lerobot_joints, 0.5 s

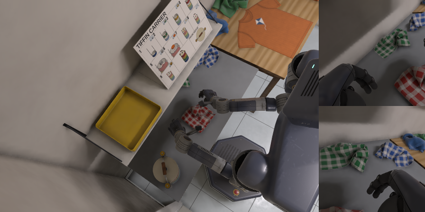R joints -20 -5 -11 84 -41 -61 104, 434 -111 100, 27 21 -94, 62 -79 0, 42, tips 15 18 124, 24 75 125, 6 76 126, -10 40 66, -21 39 59. L joints 42 -3 -39 95 27 -61 -28, 440 112 162, -3 -21 -98, -92 39 -5, 35, tips 15 -22 125, 24 -72 125, 6 -72 125, -10 -40 66, -22 -39 60. Torso joints 803. Base. Camera 204 371 1484, 29 -21 -93, -82 -56 -13
{"right_j1.pos": -20.3, "right_j2.pos": -4.8, "right_j3.pos": -10.6, "right_j4.pos": 84.2, "right_j5.pos": -40.7, "right_j6.pos": -61.3, "right_j7.pos": 103.7, "right_grip.pos": 44, "right_thumb_x.pos": 15.1, "right_thumb_y.pos": 18.5, "right_thumb_z.pos": 124.1, "right_index_x.pos": 23.9, "right_index_y.pos": 75.1, "right_index_z.pos": 125.4, "right_middle_x.pos": 6.4, "right_middle_y.pos": 75.5, "right_middle_z.pos": 125.5, "right_ring_x.pos": -9.8, "right_ring_y.pos": 40.2, "right_ring_z.pos": 66.2, "right_little_x.pos": -21.4, "right_little_y.pos": 38.8, "right_little_z.pos": 59.3, "left_j1.pos": 41.9, "left_j2.pos": -3.0, "left_j3.pos": -39.5, "left_j4.pos": 94.5, "left_j5.pos": 26.9, "left_j6.pos": -61.3, "left_j7.pos": -28.5, "left_grip.pos": 37, "left_thumb_x.pos": 14.8, "left_thumb_y.pos": -21.8, "left_thumb_z.pos": 124.5, "left_index_x.pos": 23.9, "left_index_y.pos": -72.0, "left_index_z.pos": 125.2, "left_middle_x.pos": 6.2, "left_middle_y.pos": -71.8, "left_middle_z.pos": 125.3, "left_ring_x.pos": -9.9, "left_ring_y.pos": -40.0, "left_ring_z.pos": 65.8, "left_little_x.pos": -21.7, "left_little_y.pos": -39.2, "left_little_z.pos": 59.7, "t1.pos": 802.7, "forward.pos": 0.0, "left.pos": 0.0, "turn_left.pos": 0.0}

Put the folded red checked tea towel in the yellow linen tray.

{"right_j1.pos": -24.8, "right_j2.pos": 4.1, "right_j3.pos": -15.8, "right_j4.pos": 74.1, "right_j5.pos": -41.4, "right_j6.pos": -75.3, "right_j7.pos": 122.8, "right_grip.pos": 44, "right_thumb_x.pos": 15.2, "right_thumb_y.pos": 18.2, "right_thumb_z.pos": 124.1, "right_index_x.pos": 23.9, "right_index_y.pos": 75.0, "right_index_z.pos": 125.4, "right_middle_x.pos": 6.4, "right_middle_y.pos": 75.6, "right_middle_z.pos": 125.5, "right_ring_x.pos": -9.9, "right_ring_y.pos": 40.3, "right_ring_z.pos": 65.6, "right_little_x.pos": -20.9, "right_little_y.pos": 39.0, "right_little_z.pos": 59.1, "left_j1.pos": 42.6, "left_j2.pos": -3.2, "left_j3.pos": -38.0, "left_j4.pos": 97.5, "left_j5.pos": 28.4, "left_j6.pos": -64.9, "left_j7.pos": -30.3, "left_grip.pos": 37, "left_thumb_x.pos": 14.9, "left_thumb_y.pos": -21.5, "left_thumb_z.pos": 124.5, "left_index_x.pos": 23.9, "left_index_y.pos": -71.8, "left_index_z.pos": 125.2, "left_middle_x.pos": 6.2, "left_middle_y.pos": -71.4, "left_middle_z.pos": 125.2, "left_ring_x.pos": -9.9, "left_ring_y.pos": -40.0, "left_ring_z.pos": 65.7, "left_little_x.pos": -21.3, "left_little_y.pos": -39.3, "left_little_z.pos": 59.1, "t1.pos": 802.7, "forward.pos": 0.0, "left.pos": 0.2, "turn_left.pos": 0.0}
